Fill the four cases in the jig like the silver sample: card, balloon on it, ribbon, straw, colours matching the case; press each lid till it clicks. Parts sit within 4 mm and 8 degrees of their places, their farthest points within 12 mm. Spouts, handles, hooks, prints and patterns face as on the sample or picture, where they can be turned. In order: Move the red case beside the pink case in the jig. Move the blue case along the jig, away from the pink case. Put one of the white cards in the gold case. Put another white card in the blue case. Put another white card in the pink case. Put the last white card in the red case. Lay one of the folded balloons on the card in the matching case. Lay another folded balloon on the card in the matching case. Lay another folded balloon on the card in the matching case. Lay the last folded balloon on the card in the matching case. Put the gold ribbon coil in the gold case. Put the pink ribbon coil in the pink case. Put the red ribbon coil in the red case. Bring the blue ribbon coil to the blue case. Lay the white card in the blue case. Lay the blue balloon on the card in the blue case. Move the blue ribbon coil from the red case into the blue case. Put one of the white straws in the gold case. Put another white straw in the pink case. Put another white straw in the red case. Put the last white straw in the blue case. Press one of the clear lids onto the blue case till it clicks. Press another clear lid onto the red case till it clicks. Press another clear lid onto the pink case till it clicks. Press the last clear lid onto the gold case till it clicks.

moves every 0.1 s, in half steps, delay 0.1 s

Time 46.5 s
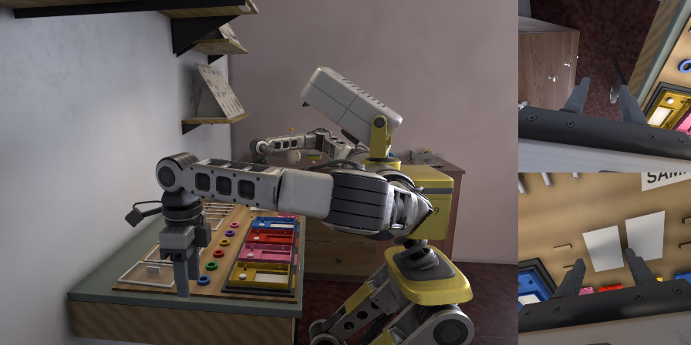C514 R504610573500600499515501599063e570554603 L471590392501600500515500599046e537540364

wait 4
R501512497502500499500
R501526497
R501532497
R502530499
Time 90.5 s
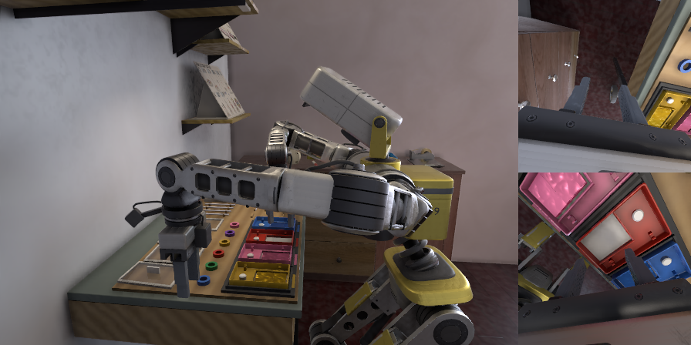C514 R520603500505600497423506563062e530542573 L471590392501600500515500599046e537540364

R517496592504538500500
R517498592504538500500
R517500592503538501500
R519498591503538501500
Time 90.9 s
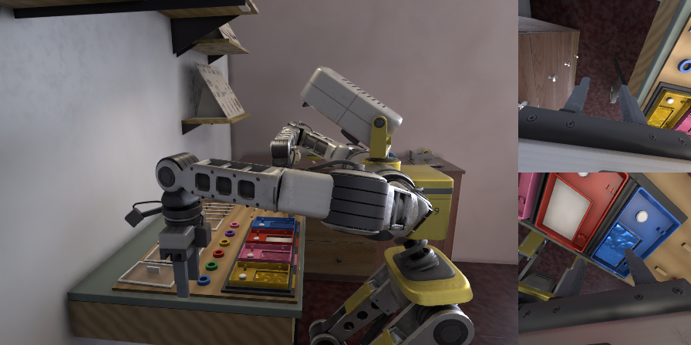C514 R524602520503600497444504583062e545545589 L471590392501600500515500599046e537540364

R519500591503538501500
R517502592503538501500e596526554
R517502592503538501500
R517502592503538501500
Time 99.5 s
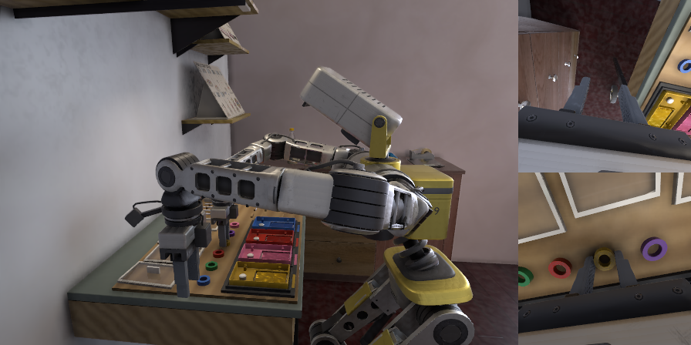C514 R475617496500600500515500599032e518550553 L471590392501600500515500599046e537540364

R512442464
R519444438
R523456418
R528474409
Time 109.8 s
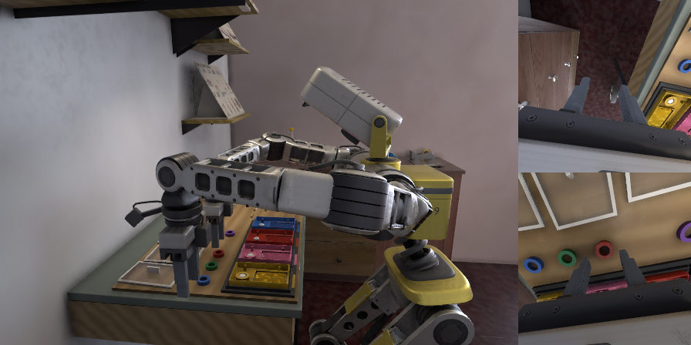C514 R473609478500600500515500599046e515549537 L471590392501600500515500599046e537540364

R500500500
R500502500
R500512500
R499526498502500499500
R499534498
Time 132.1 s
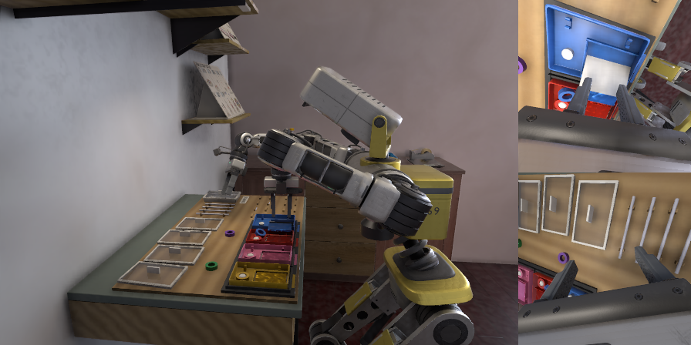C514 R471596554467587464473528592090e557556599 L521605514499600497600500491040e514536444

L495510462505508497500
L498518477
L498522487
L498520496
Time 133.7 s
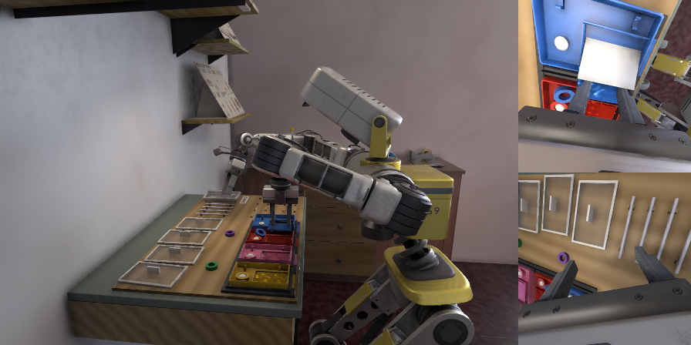C514 R471596554467587464473528592090e557556599 L521610511500600500599500486040e512538442

L501500506
L501500506
hold
hold
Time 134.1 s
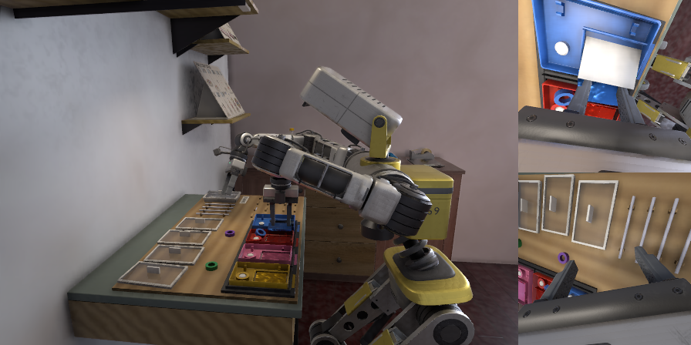C514 R471596554467587464473528592090e557556599 L521610512500600500599500486040e512539443

hold
L499498503
L501498506502500499500
L502498508
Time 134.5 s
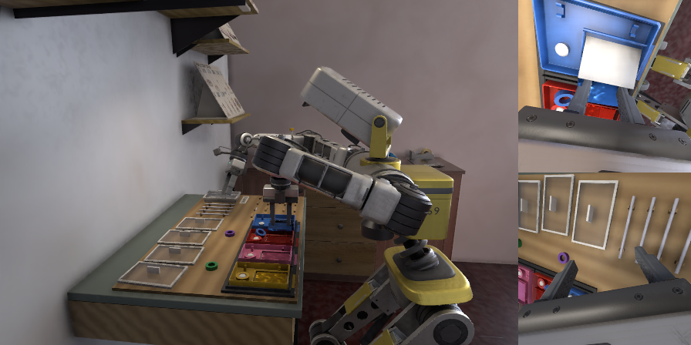C514 R471596554467587464473528592090e557556599 L521610513500600500599500486040e513539443

L501500506
L500500504
L500500500
L499496494
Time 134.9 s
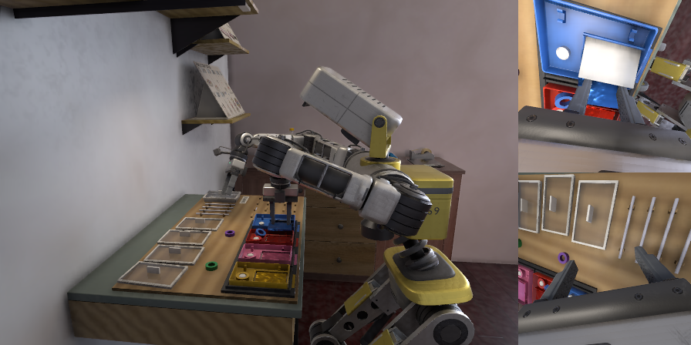C514 R471596554467587464473528592090e557556599 L521610514500600501599500486040e513539444

L497492488500500500540
L497486484500496500540
L496484482500492500539
L498486486
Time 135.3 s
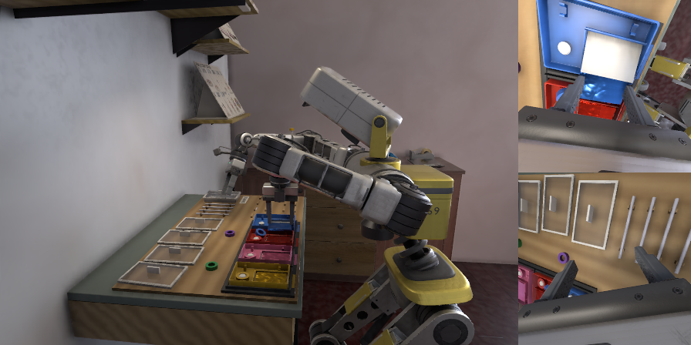C514 R471596554467587464473528592090e557556599 L520608511500600501599500488084e512537440

L498492492
L499496498
hold
hold
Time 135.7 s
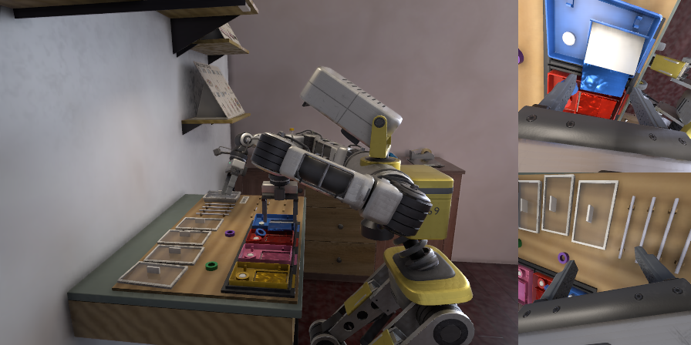C514 R471596554467587464473528592090e557556599 L520606510500600501599500490085e512537439

hold
L500510500498498501500
L500520500
L501526502
L500524500499500498500
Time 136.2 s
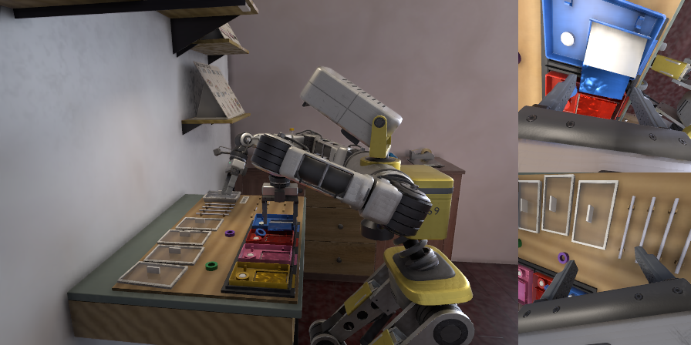C514 R471596554467587464473528592090e557556599 L520610510500600500600500491085e512538440

L500518500
L498512501
hold
hold
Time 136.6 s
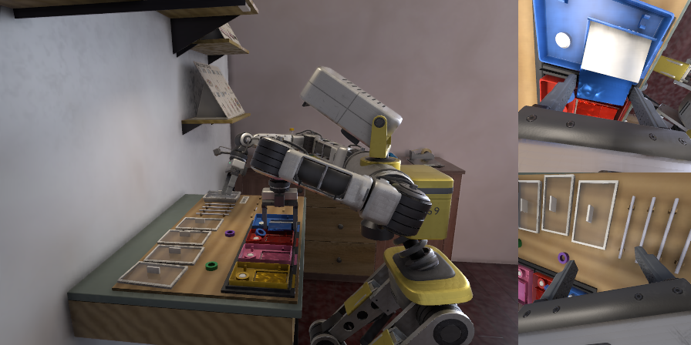C514 R471596554467587464473528592090e557556599 L520612510500600500600500491085e512540441

L500500500500500500488
hold
hold
L501498497500502500500
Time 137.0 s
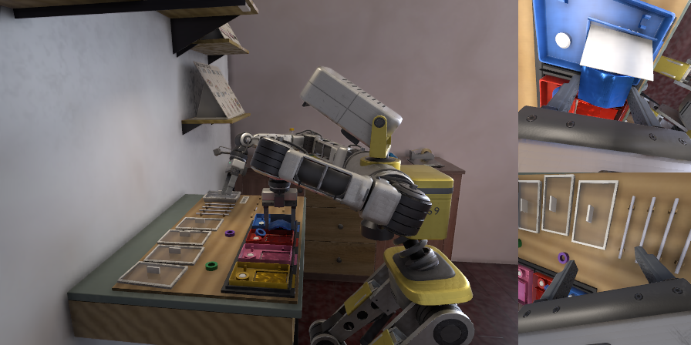C514 R471596554467587464473528592090e557556599 L520612510500600500600500491073e512540441

L500496496500504500500
L499496494500504500500
L498498492500504500500
L498496490500504500500
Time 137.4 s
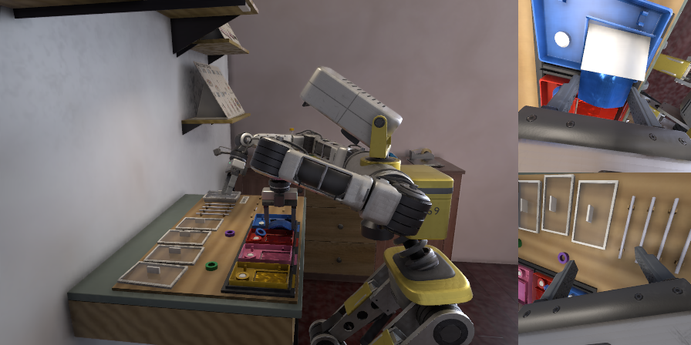C514 R471596555467587464473528592090e557556599 L520612509500600500599500487073e511539440

L498494490
L498488490498500501500
L498480490
L498472490
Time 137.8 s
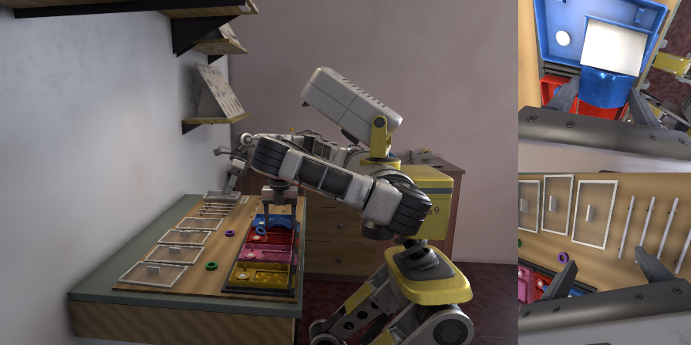C514 R471596555467587464473528592090e557556599 L520609509500600501599500486073e511538438

L497470493
L498476496
L500482500
hold
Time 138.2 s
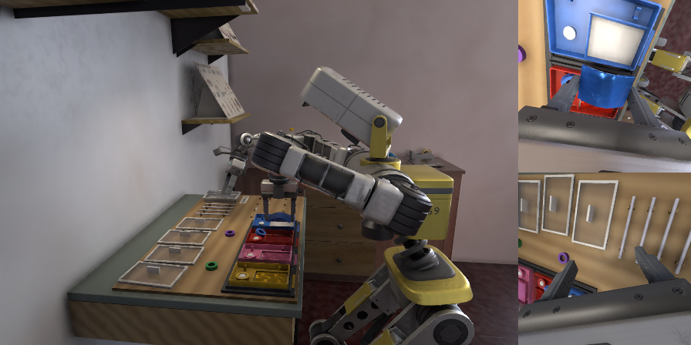C514 R471596554467587464473528592090e557556599 L519604508500600500599500486073e512536437

hold
L500500500
hold
L500500500502500499500
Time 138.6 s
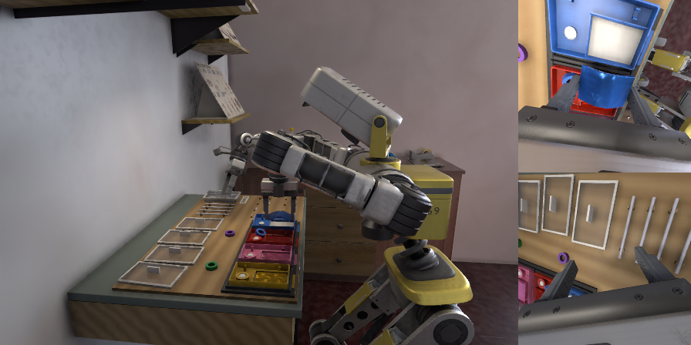C514 R471596554467587464473528592090e557556599 L519603508500600500599500486073e512536437

L499498498514500498500
L496496497530500497500
L496492495538500495500e486510423
L494488496539502495500e487518420
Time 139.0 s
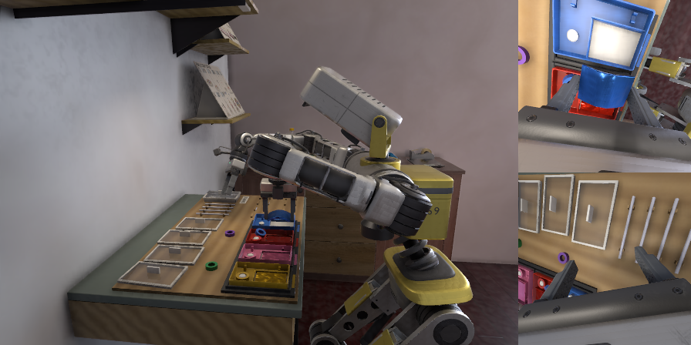C514 R471596554467587464473528592090e557556599 L519603507502598518599500486073e510537427

L493484494539502493500e489524421
L489480492539500493500
L489478492539500495500
L487476491538500495500
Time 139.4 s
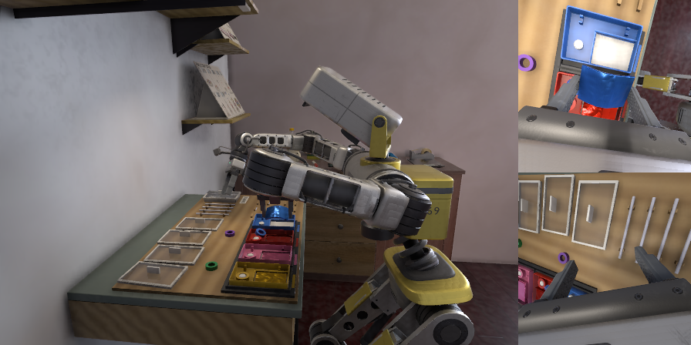C514 R471596554467587464473528592090e557556599 L517599506507589545599500486073e508543409

L487476491537500494500
L487474491539500493500
L487476491539500495500
R504500498502502499474 L487474491538500495500
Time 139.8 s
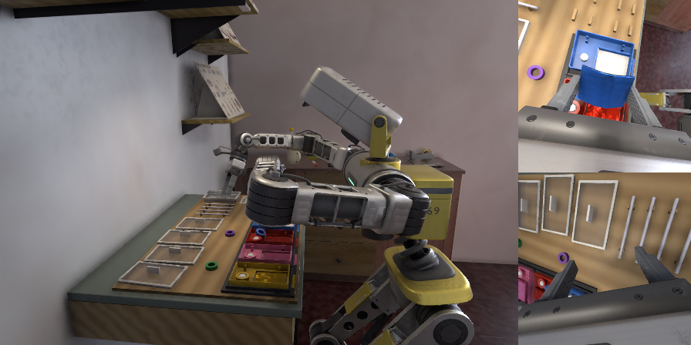C514 R471596554467587464473528592090e557556599 L514593504510573568599500486073e510553394

R519502498506508490500 L487476491537500494500
R540502496514514482500 L487476491537500494500
R567506493517518479500 L488478493539500495500
R591508490516520477500 L490480494539502495500
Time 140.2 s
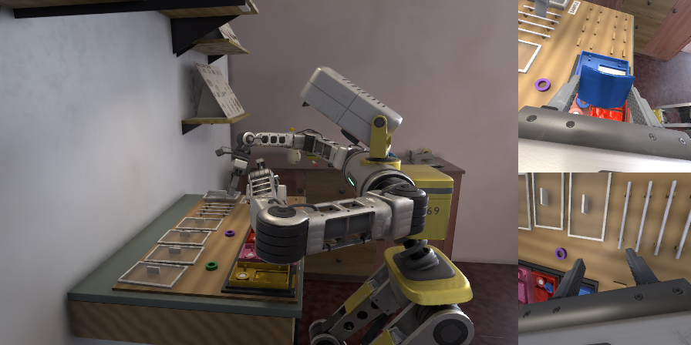C514 R479597553473593474484522596064e559554599 L511588502512551585599500486073e514565384

R602512491516520477500 L493484494538502495500
R606512490518520476500 L493486494537500494500
R608516489518520476500 L496490497539500493500
R605520488518520476500 L496494497539500495500
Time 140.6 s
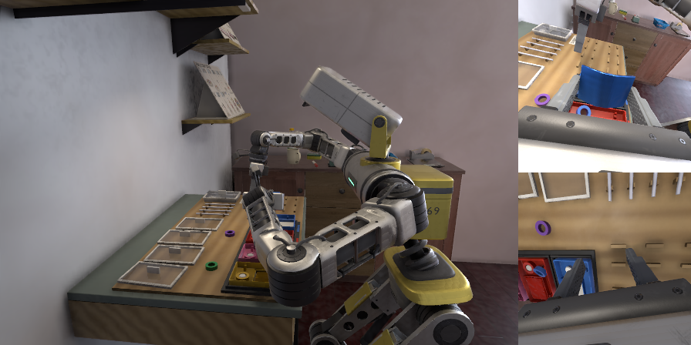C514 R502599551486598489502511599064e565555602 L510585501515525596599500485073e519581379

R597526490516518477500e514494502 L497498499539500495500
R582530490514518478500e504498500 L498500501535500494500
R552532493508512485500e500504500 L501500502523500498500
R523532498503504492500 L500500500
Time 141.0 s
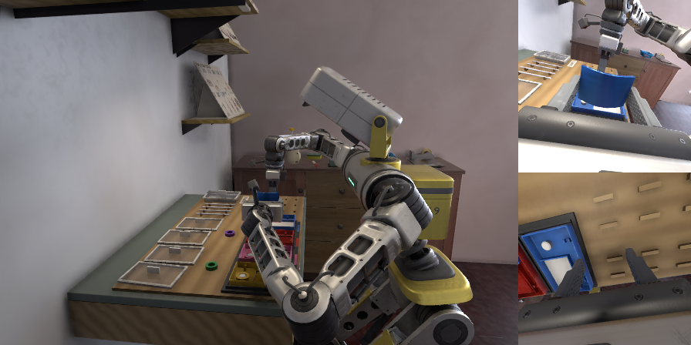C514 R518605549499600500515500599064e568555602 L510585501515501599599500485073e526598380

R506520499
hold
R500500500
hold
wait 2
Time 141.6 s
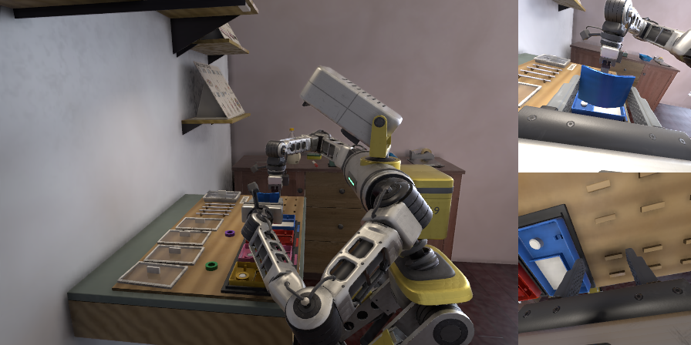C514 R519608549500600500515500599064e568556602 L510585500515500599599500485073e527599380

R502510499
R504520498
R503524496
R500520496
R499512494
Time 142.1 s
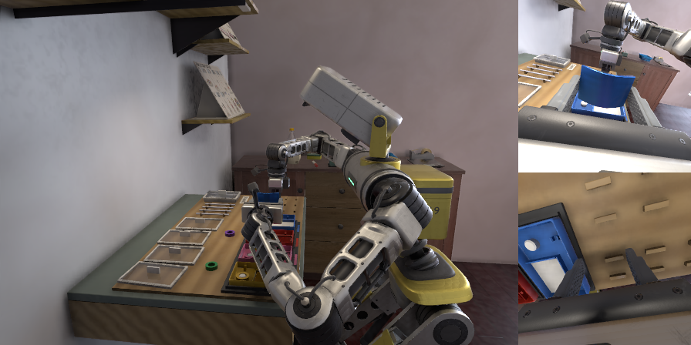C514 R519612549500600500515500599064e568557603 L510585501515500599599500485073e527599380

R498506492
R498502492
R500500491
R500500491
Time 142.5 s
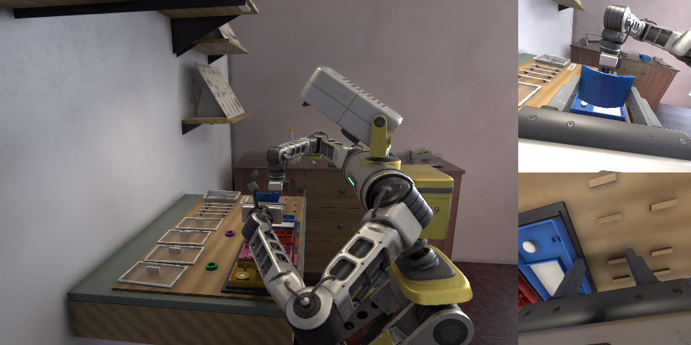C514 R519613547500600500515500599064e566556602 L510585500515500599599500485073e527599380

R498500492
hold
R499500498
hold
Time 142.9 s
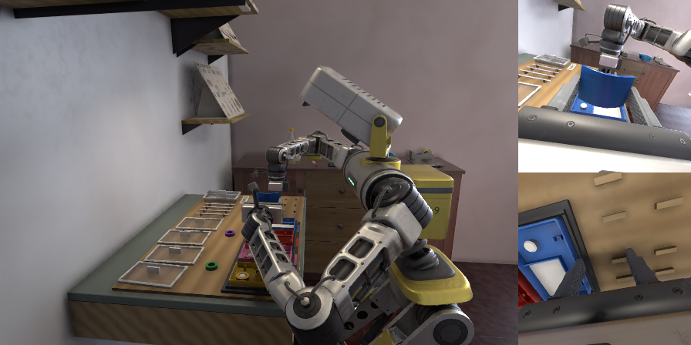C514 R519613546500600500515500599064e565556602 L510585500515500599599500485073e527599380

hold
R500498504
R502496510
R502496508
hold
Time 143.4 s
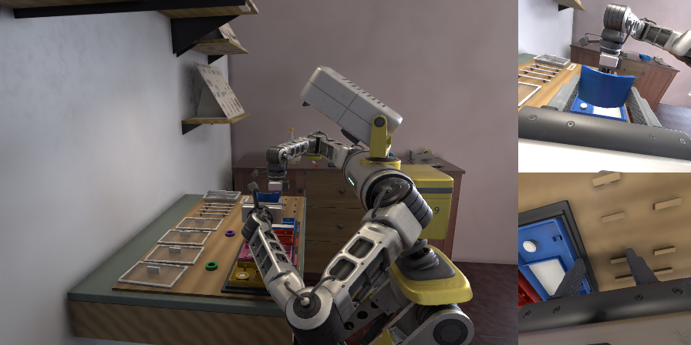C514 R519613547500600500515500599064e566556602 L510585501515500599599500485073e527599380

hold
R500496500
R499492498498500501500 L503496501499500498500
R497486495486500502500 L503494501
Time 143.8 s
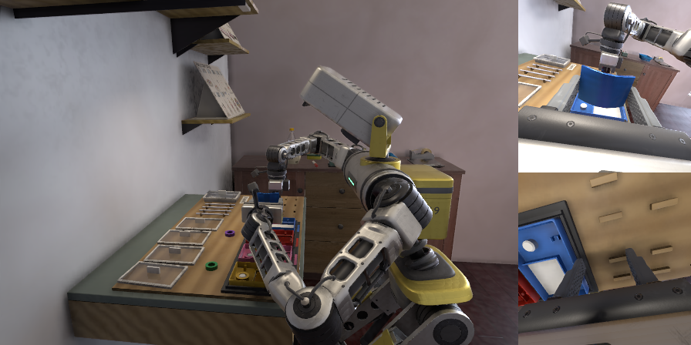C514 R519612547500600499515501599064e566556602 L510584501515500599599500485073e526598380

R498480492471500505500 L504492500
R498474487463500506500 L504490500
R499468483461500505500 L504488500
R496464478461500505500 L504488500
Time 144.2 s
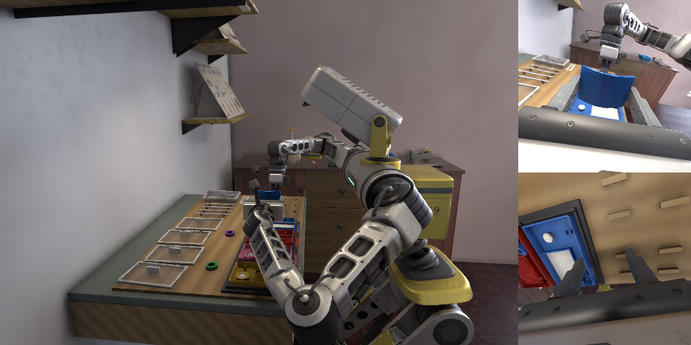C514 R519606544496597475514525596064e576559604 L511582501515500599599499485073e526597380

R496462473462500505500 L506488499
R495460467462500505500 L506488499
R494456463461500507500 L504490498
R495456461461500507500 L502494499
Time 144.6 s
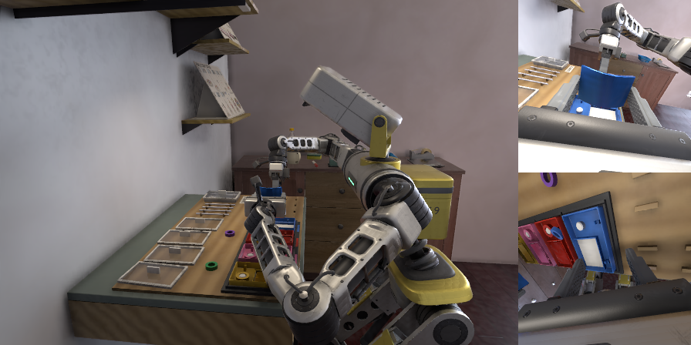C514 R518598538492586449513551585064e581561605 L512580500515500599599500485073e525595379

R493456457462500505500 L503496501
R491456453462500505500
R493458452461500505500
R494462450461500507500
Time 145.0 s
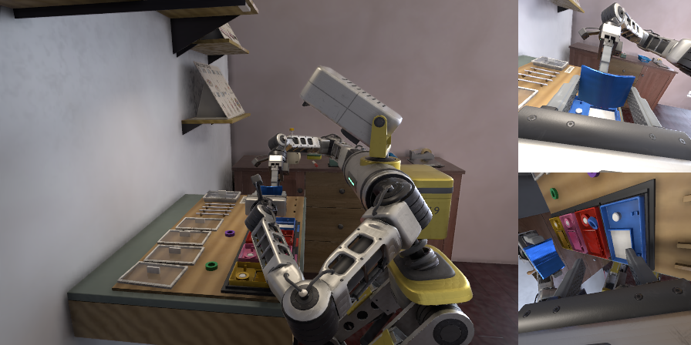C514 R516588528489568428510573567064e583562605 L512579501515500599599500485073e525595379

R492464451463500506500
R491468449462500505500
R492472451461500505500
R495478452461500505500
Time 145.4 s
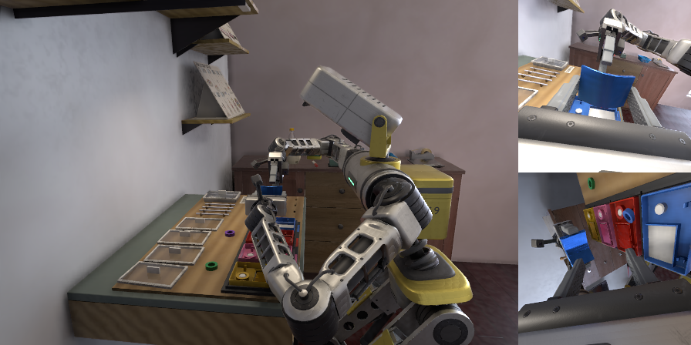C514 R514581517487545412507589544064e582562605 L512579501515500599599500485073e525595379

R494484454461500507500
R494492459461500507500
R495496462462500505500
R496498469462500505500
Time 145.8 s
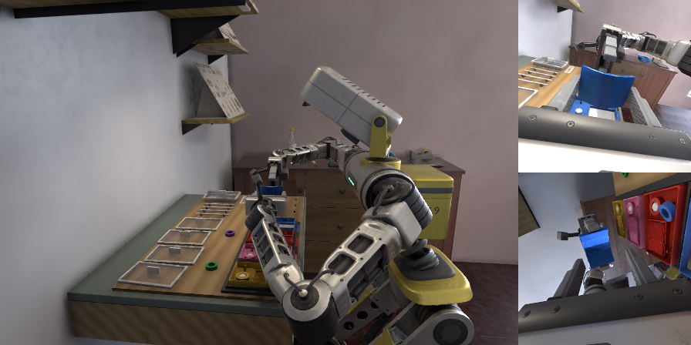C514 R513579508486518403503598518064e579564605 L512579501515500599599499485073e525595379

R497500475465500505500e475510499
R497500484478500504500
R498498490
hold
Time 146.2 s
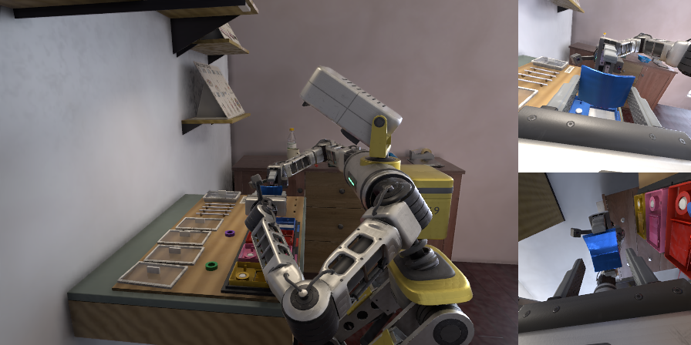C514 R513579504486501401500600501064e575565604 L512579501515500599599499485073e525595379

R499500498
hold
R500500500
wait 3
R501500502
hold
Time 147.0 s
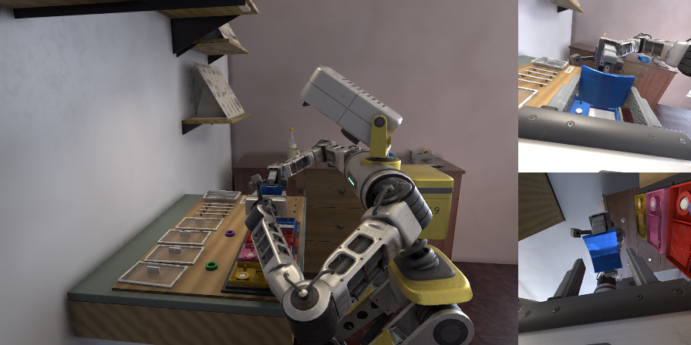C514 R513579504486501401500600501064e575566604 L512579501515500599599500485073e525595379

hold
hold
R499500489498500501500
R499500478
R497498470498500501500
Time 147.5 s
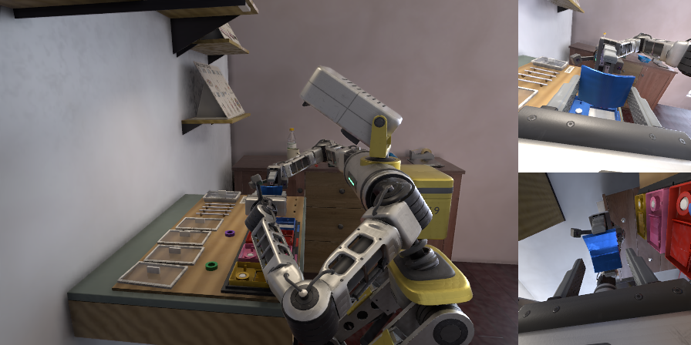C514 R513579503485500401500600500064e573566604 L512579501515500599599500485073e525595379

R496498469
R498500472
R499500478
R498500486
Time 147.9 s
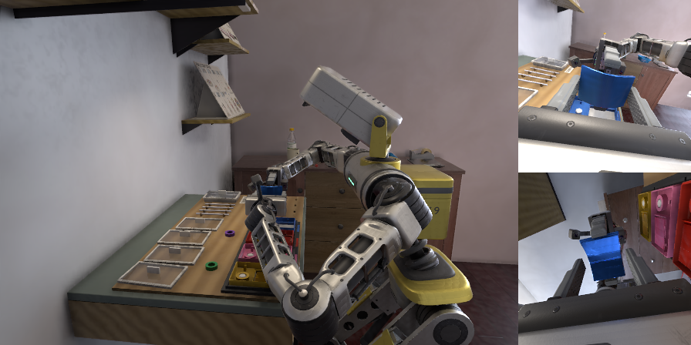C514 R512579497485500401500600500064e568567603 L512579501515500599599499485073e525595379

R498500490
hold
hold
R500500500500500500488
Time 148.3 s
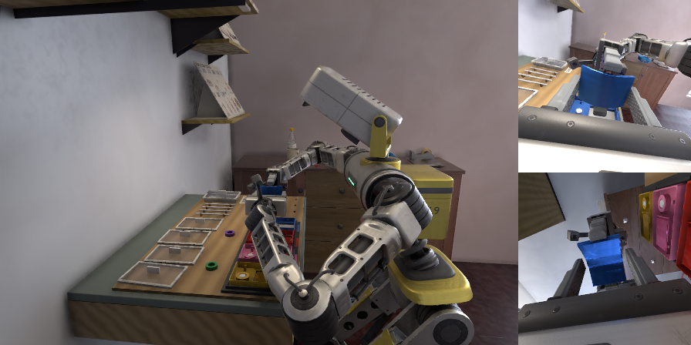C514 R512579495485500401500600500064e567567603 L512579501515500599599500485073e525595379

hold
hold
hold
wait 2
L500500500500500500513
